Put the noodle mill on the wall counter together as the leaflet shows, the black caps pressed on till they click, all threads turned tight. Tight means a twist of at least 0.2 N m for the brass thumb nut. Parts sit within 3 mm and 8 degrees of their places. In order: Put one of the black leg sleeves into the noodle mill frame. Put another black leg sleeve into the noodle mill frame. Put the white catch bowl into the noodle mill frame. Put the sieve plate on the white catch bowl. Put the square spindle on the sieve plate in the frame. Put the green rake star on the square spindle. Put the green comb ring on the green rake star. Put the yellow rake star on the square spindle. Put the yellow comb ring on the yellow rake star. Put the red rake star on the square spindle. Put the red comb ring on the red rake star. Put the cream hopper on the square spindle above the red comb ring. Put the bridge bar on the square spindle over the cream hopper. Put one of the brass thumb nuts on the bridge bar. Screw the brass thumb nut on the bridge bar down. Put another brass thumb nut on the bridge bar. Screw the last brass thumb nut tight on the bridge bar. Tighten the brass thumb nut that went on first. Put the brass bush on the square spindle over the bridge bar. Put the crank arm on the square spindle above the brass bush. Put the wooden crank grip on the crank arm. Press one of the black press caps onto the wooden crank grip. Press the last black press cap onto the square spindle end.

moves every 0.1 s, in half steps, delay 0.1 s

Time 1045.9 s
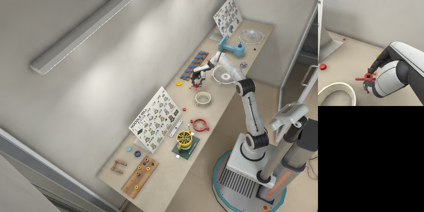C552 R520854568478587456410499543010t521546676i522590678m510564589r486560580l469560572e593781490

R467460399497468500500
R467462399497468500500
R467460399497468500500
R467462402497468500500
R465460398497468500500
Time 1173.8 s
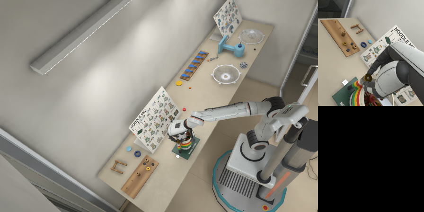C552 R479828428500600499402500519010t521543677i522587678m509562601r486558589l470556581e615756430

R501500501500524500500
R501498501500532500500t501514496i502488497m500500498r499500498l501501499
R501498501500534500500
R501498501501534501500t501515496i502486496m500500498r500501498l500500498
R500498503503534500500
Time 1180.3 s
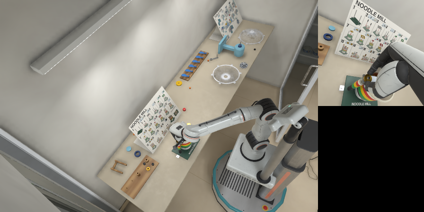C552 R479828428499600500444500583009t518544676i522585678m509564589r486561580l469559573e603756428

Rt502499500i500501500
Rt501499500i500502500
Rt501499500i500502500
Rt501495500i499507500m500498504r500498503l500499502
Rt502495500m500499506r500496505l501496504
Rt501497500m499499511r500497509l501497507
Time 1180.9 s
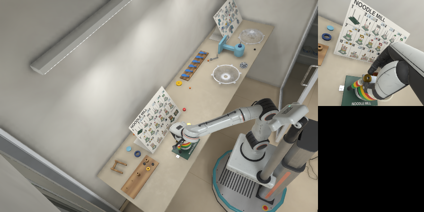C552 R479828428499600500444500583017t520539677i522591678m509563591r486560581l469558574e602756428

Rt501501500m499499509r500499506l501499504
Rm500501506r500500504l501500503
Rm500500503r500500503l501500502
Rm500500503r500500503l500500502
Rm500500503r500500503l500500503
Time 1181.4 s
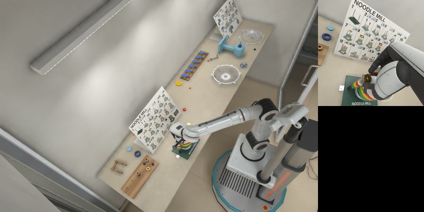C552 R479828428499600500444500583019t521539677i522595678m509562602r486557590l470555580e602756428

Rm500500503r500500503
R501500501499488499500r500500503l501500503
R501500501500462497500
R500500503499440499500
R501498501497430500500
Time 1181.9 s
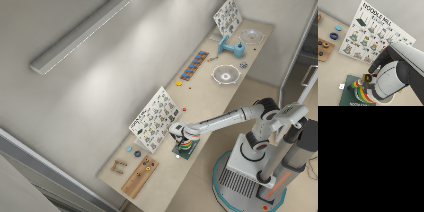C552 R479828428501600500430501571018t521539677i522595678m509562605r486557594l470555584e604756429

R501498501499432501500
R501498501497438503500
R501498501497444503500
R501496501499464504500
hold
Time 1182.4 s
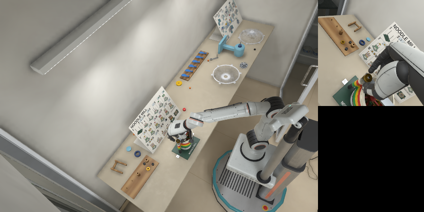C552 R479828428502600500402502521018t521539677i522595678m509562605r486557594l470555584e613756430

hold
Rt500502500i500497500
Rt500505500i500495500
Ri500495500
Rt500504500i500494500
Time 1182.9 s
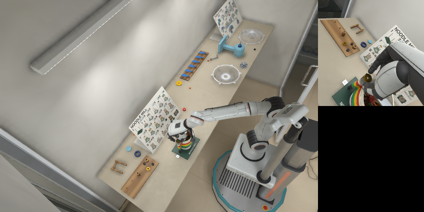C552 R479828428500600499402501519014t521541677i522592678m509562605r486557594l470555584e614756430

Rt500499500i500494500
Ri501494500
Rt500505499i501495499
Rt501517496i502486495m500500497r500500497l500500498
Rt503527492i504477491m500500495r500500496l501500496
Rt503530490i505473489r500500496
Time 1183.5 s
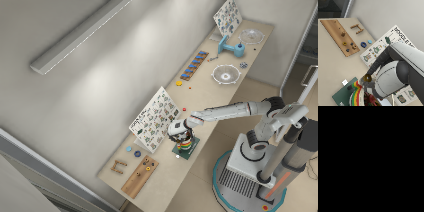C552 R479828428500600499402501519010t521542677i522586678m509562604r486557594l470556584e614756430

Rt502527491i504475490m500500495r500500496l501501496
Rt503528491i504474490m500500496r500500496l501501496
Rt503529491i504473490m500500496r500500496
Rt502523493i503479493m500500496r499501496l500501497
R501500501500502500500m500500496r499501496l500501497
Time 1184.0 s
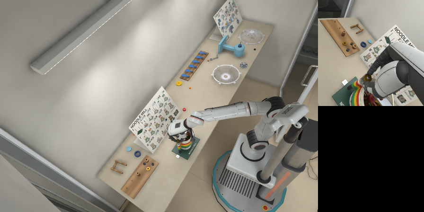C552 R479828428500600499402501519008t521544676i523585678m509562597r486557587l471557578e614756430

R501500501500512500500t503526492i504475491m500500496r500501496l500501497
R501500501500526500500t503523493i504478492m500500496r500501496l500501497
R501500501500532500500t503526492i504475491m500501496
R501500499501534499500t504529490i505473489r499502498l500501498
R500498500501534499500m500501498l500501499
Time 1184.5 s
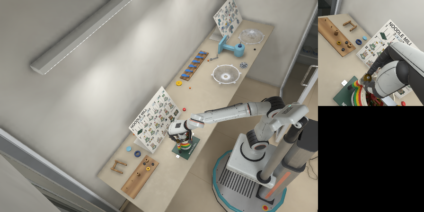C552 R479828428500600499406501535008t520544676i522585678m510563591r486558581l469558573e614756430

R501498501500536500500t506528491r499502499
R501498501501534501500t508528491i504474490r500502499
R501498501503534500500
R501498501501536499500
R501498501501536499500
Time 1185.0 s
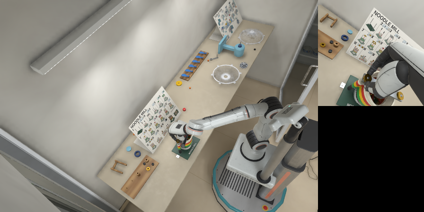C552 R479828428500600499422500563008t517545676i523584678m510564589r486561579l469559572e609756430

R501498501501534499500t511529490i504475490
R503498500501532499500t509523493i503480493
R501498501500522497500t504509498i501492498
Rt500499500i499500500
R501498501500502500500t500498500i499501500
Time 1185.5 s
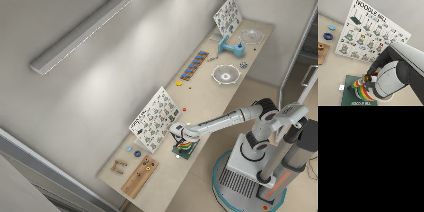C552 R479828428500600499443501582008t517545676i523584678m510564589r486561579l469559572e602756428

Rt501498500i500502500
Rt501498500i500502500
Rt501496500i499506500m500499502r500499501l500499501
Rt503496500i499507500m500499507r500498506l501498505
Rt503498500m500499506r500498505l500498504
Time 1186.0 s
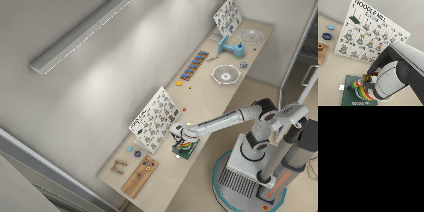C552 R479828428500600499444501583014t517540676i523588678m510563589r486561580l469559572e602756428

Rt503500500m499499510r500498509l501498508
Rm499500506r500500506l500499505
Ri499500500m499501506r500500505l501500504
Rt501500500m500500503r500500503l501500502
Rm500500503l501500502
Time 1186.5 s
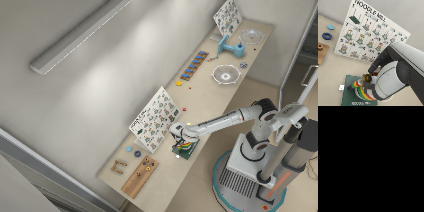C552 R479828428500600499444501583018t520538676i522594678m509562600r486559590l469556581e601756428

Rm500500503r500499502l500500502
R501498501500496500500m500500503r500499502l500500502
R501498501500474500500l500499502
R504500501500448500500l501499501
R504498501499434501500
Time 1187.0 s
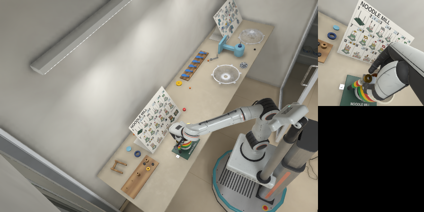C552 R479828428501600500433501574018t521538676i521595678m509561605r486557593l469556584e603756428

R501496501497432503500
R501496501497436503500
R501498501499440501500
R501498501499456501500
R500496503497480503500
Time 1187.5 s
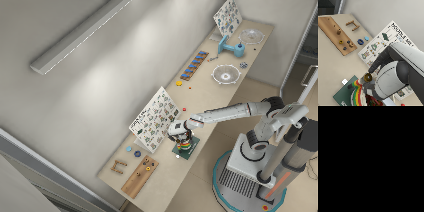C552 R479828428502600500403502524018t521538676i521595678m509561605r486557594l470555584e614756430

hold
hold
Rt500504500i500494500
hold
Ri500494500
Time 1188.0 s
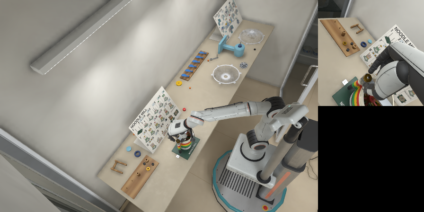C552 R479828428501600499402501519015t521540676i521592678m509561605r486557594l470555584e614756430

Rt500503501i501494500m499500501
Rt500498500i501494500
Rt501503499i501495498
Rt501506498i501493497m500500498r500500498l500500498
Rt501510498i501491497m501500496r500500496l500501497
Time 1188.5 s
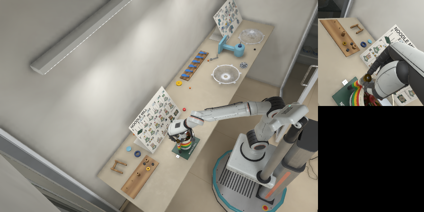C552 R479828428501600499402501519011t522542676i522586678m508562606r486557594l470555584e614756430

Ri501491498m501499495l500501497
Rt500510498i501489498m500500496r500501496l500501497
Ri501488497m500500496
Rt501511497i502487496r499501497l500500498
R503500500500508500500t501512497i502486496m500501497l501500498
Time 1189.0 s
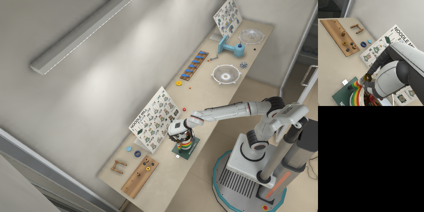C552 R479828428501600499402501519009t521544676i522586679m509562599r486558588l469557580e614756430

R504500501500520500500
R504500501500530500500t502514496i502485495m500500498r500501498
R503500503500534500500t503515496i503483494m500500498l500501499
R503500503501536499500
R503498500503536500500t505517496i503482494m500500498r500501498l500501498
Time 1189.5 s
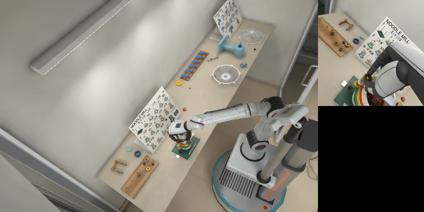C552 R479828428500600498409501541009t519544676i522585678m509563596r486559585l469557578e614756430

R501498499503534500500
R501498499500534500500t506519495i502481494m500500498
R501498499500534500500i503480493m500500498r500500499l501500499
R501498499501536499500t509521494r500500499
R501498499501536499500
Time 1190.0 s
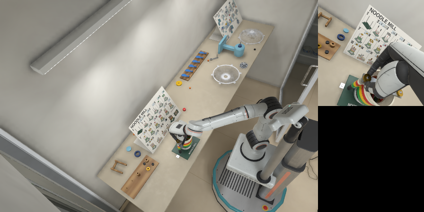C552 R479828428500600499427500568007t517545676i523584678m509563594r486559583l469558576e609756430

R500498497501534499500t510523493i503479492m500500498r500501498l500500499
R499498499500526500500t505512497i501489496m500500499r500500499
Rt501500500i499500500m500500501r500500501l500500501
Rt501499500i500501500m500500501l500500501
Rt502499500i500502500r500500501
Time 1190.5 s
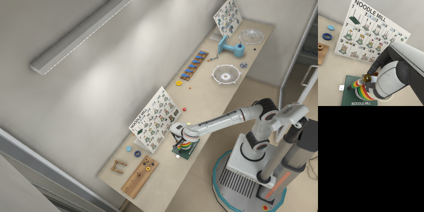C552 R479828428499600499443500583009t515543676i522585678m509563593r486559583l469558575e602756428

Rt501499500i500502500
Rt501498500i500502500
R501500501500502500500t503494500i499508500m500500503r500499503l501499503
Rt504495500i499507500r500497505l501498505
Rt504498500r500497505l501498505
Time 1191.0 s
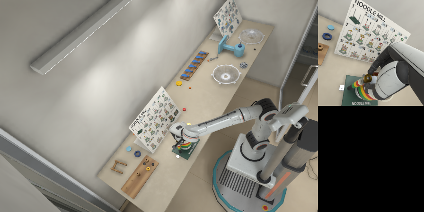C552 R479828428500600499444501583017t518538676i522591678m510563595r486559585l469557577e602756428

Rt502501500m499500503r500498504l501499505
R504498501m499500503r500500503l500500502
Rm500500503r500500503l500500503
Rm500500503
R501498501m500500503r500501502
Rm500500503r500501502
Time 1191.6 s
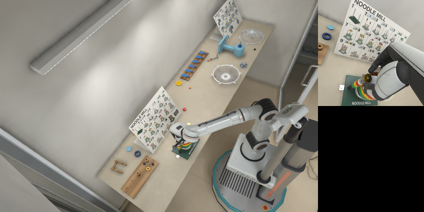C552 R479828428500600499444501583019t521538676i522595678m509562600r486556592l469556584e602756428

R501498501500484500500m500500503
R500498503500456500500m500500503
R500496503500436500500m499500503
R501496501499430501500
R503498500497434500500
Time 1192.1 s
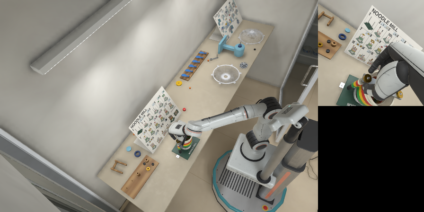C552 R479828428501600500419501559019t521538676i522595678m509562604r486557594l469556584e608756430

R501498501499438501500m500500501
R500498503497448503500
R500496503497470503500
hold
R501498501
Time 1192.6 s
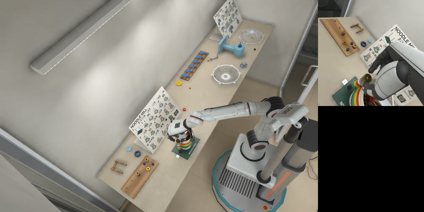C552 R479828428501600499402501519019t521538676i522595678m509562605r486557594l469556584e614756430

Rt501502501i500496500
Rt501504501i500495500
Ri500494500
Rt500506500i501494500
Rt500501500i501494500
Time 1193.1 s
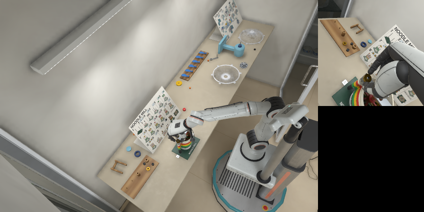C552 R479828428501600499402501519013t521541677i522589678m509562605r486557594l469556584e614756430

Ri501494500
Rt500504499i499498499
Rt501510498i500494498m500500498r499500498l501500499
Rm500500496r499501497l501500498
Rt501510498i501493498r500501496l501500497
Rt500510498i501492498m500500496l500500497
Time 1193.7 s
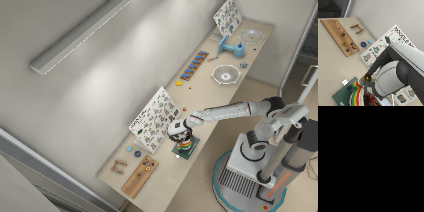C552 R479828428501600499402501519009t521543677i522586678m509562604r486557592l470556583e614756430

Rt500511497i501491497m500500497r500500497l500501497
R501500501500502500500t501512497i502490497m500500497
R501500501500514500500t501513497i502489497m500499497r500501498
R503500503501528501500
R501500501501534501500t501515496i501487496m500500498r500501498l501500498
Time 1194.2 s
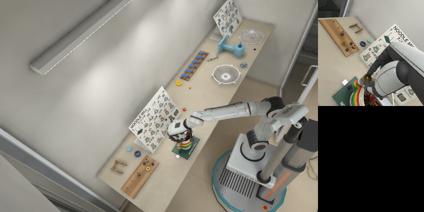C552 R479828428501600499403501523008t521544677i523585678m509562599r486558588l469557580e614756430

R501500501500534500500
R503500503501534499500t505516495i502485495m500500498r499500498
R503498503503536500500t506517495i502484495m500500498l500500499
R503498503501536499500t507518495i503483494m500500498r500501498l500501498
R503498503500534500500i502484495m500501496r500501497l500501497
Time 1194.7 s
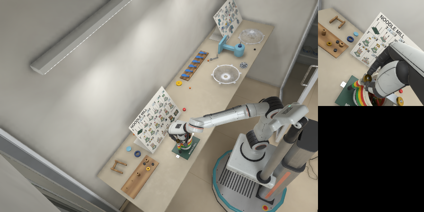C552 R479828428500600499415500553008t518544676i523585678m509562596r486558586l470557578e611756430

R503498503500534500500t508521495i502482494m500500496r500501496
R503498503501534499500t508522494i502481494m500501496r500501497l500501497
R503498503501534499500t509523494i503480493
R503500500501532499500t507517495i502486495m500500499l501500500
R500498500501518499500t502505499i500496499m500499501r500500501l500499501
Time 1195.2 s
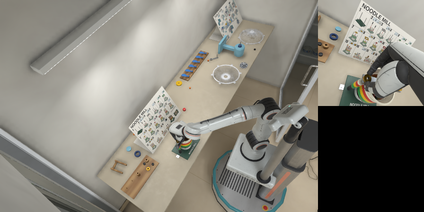C552 R479828428500600499437500578008t517544677i523584678m509564591r486560581l469559573e604756429

Rt500499500i500502500
R499498499499500499500t501498500i500502500l500500501
Rt501498500i500503500
Rt501498500i499503500
Rt502495500i499507500m500500503r500499502l501499502
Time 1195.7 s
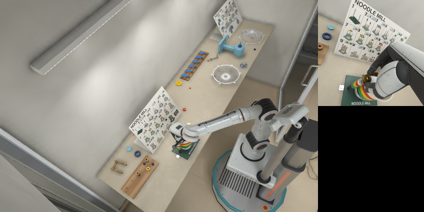C552 R479828428500600499444501583012t516541677i523587678m509563592r486560582l469558575e602756428

Rt504495500i499507500m500499507r500497504l501498505
Rt503498500i499505500m500500506r500497505l501498506
Rt502501500m500501506r500497505l501499505
Rt501502500m500501505r500500503l501500505
Rm500500503r500500503l500500503
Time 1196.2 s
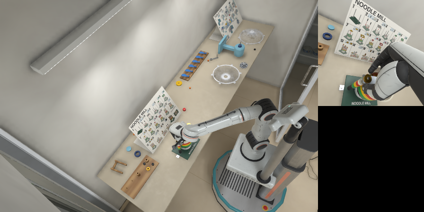C552 R479828428500600499444501583020t520537677i522595678m509562599r486556588l469556581e601756428

Rm499500503r500500503l500500502
Rm499500503r500500503
Rl501500501
R503500503500494500500m500499502r500501502
R503500503500470500500
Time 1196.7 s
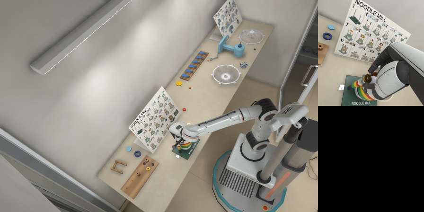C552 R479828428500600499444501583019t521539677i522595678m509562604r486556593l470556584e601756428

R504500501499444501500m500500501
R504498501500434503500
R501498501499432501500
R500498500499438501500
R500496503497442503500
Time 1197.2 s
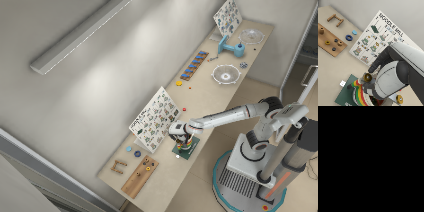C552 R479828428502600500412501547018t521539677i522595678m509562605r486557594l470556585e612756430

R501496501497460503500
hold
hold
R501498501499500501500t501502500i500498500
Rt501506500i500495500
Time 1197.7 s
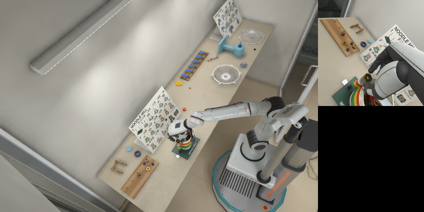C552 R479828428501600500402501519018t521539677i522595678m509562605r486557594l470556585e615756430

Ri500495500
Rt500505500i500494500
Rt500499500i500494500
Ri500494500
Rt500504499i500497499
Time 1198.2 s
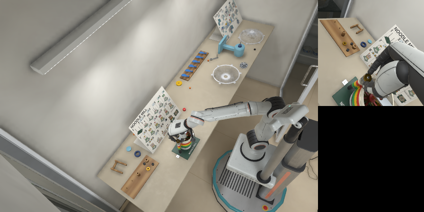C552 R479828428500600499402500519011t521542677i522588679m509562606r486557594l470556585e615756430

Rt501516496i502488496m500500497r499500498l500500498
Rt502527492i503479492m500499495r500500496l500500496
R501500501t503531489i505473489m500500495r500500496l501500496
Rm500500495r500500496l501501496
Rm500500496r500500496l501501496
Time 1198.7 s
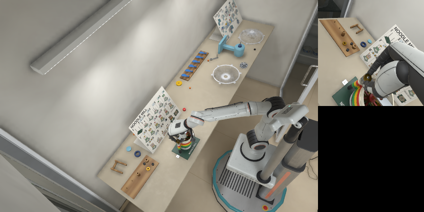C552 R479828428500600499402500519008t522545676i523585678m509562601r486557590l470556581e615756430

Rt502529490m500500496r500500496
Rm500500496r500501496l500501497
Rm500500496r500501496l500501497
R501500501500510500500m500500496r499501496l500501497
R501500501500524500500m500500496r499501497l500501497
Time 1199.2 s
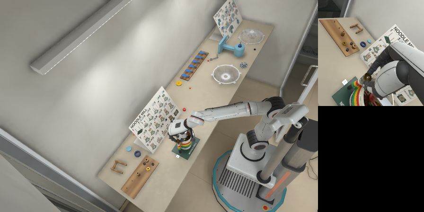C552 R479828428500600499402500521008t522545676i523585678m509562594r486557583l470558575e615756430

R500500500500532500500m500501496r499502497
R501498501500532500500
R501498501503532500500m500501498r500502499l500501499
R501498501503534500500
R503498503500534500500t508529491r500502499
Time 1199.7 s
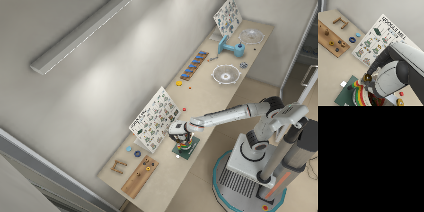C552 R479828428500600499413500549007t517546676i524585678m509564589r486560580l469559573e613756430

R503498503500534500500
R503498503501534499500
R503498503501534499500t511529490
R503498503501534499500
R503498503501534499500t512526492i502477492
